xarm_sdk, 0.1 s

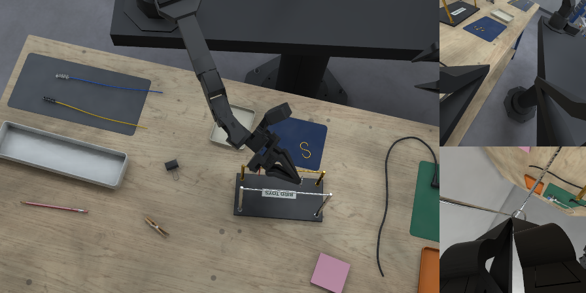R 640 -87 207, 56 80 -20, -64 26 -73, 1. L 325 217 123, 4 -85 -52, -100 -7 3, 66. Camera 984 -212 1346, -34 -4 -94, -7 100 -2
right.set_servo_cartesian([640.3, -87.4, 207.0, -105.5, 41.1, -45.4])
right.set_gripper_position(13)
left.set_servo_cartesian([325.2, 217.0, 122.5, 176.4, -58.8, -83.2])
left.set_gripper_position(850)

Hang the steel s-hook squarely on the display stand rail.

right.set_servo_cartesian([651.9, -83.7, 205.6, -103.1, 44.7, -42.7])
right.set_gripper_position(0)
left.set_servo_cartesian([325.1, 216.9, 122.7, 176.3, -58.8, -83.1])
